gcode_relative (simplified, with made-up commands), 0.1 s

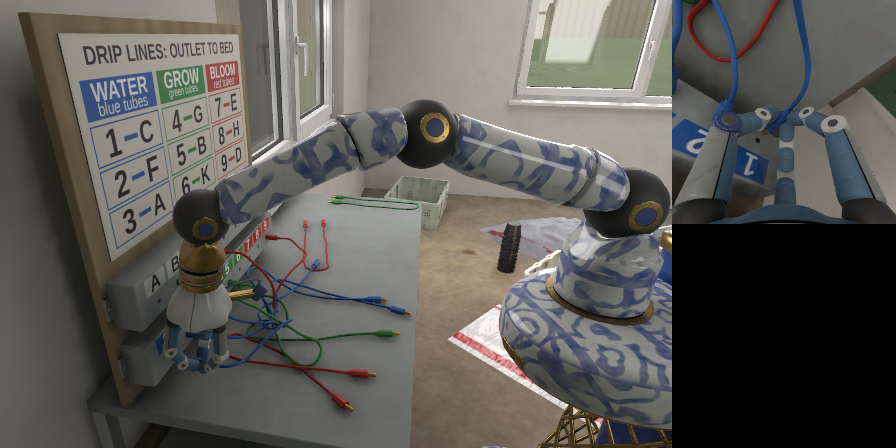R 724 -27 61, 14 -5 -99, 19 98 -3, 7, tips 0 -16 146, 8 7 144, -5 7 142. Base. Camera 608 530 529, -16 -90 -40, -98 18 0

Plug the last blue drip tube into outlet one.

G91 G1 X0.0 Y0.0 Z0.0 A-0.1 B-0.1 C0.2 S0.0
M100 (thumb) 0.0 -2.0 1.0
M100 (index) 2.5 1.5 1.5
M100 (middle) -2.0 1.5 1.5
